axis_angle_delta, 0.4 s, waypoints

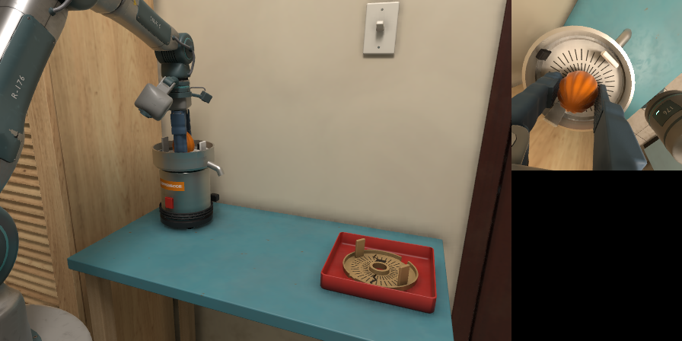R 634 -14 214, 1 -1 -100, -97 -25 -1, 55. Camera -249 -461 439, 92 26 -28, 27 -96 0

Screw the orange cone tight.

position: 0.4 2.3 0.0; rotation: 0.02 0.00 -1.00 49.6; gripper: 4.6
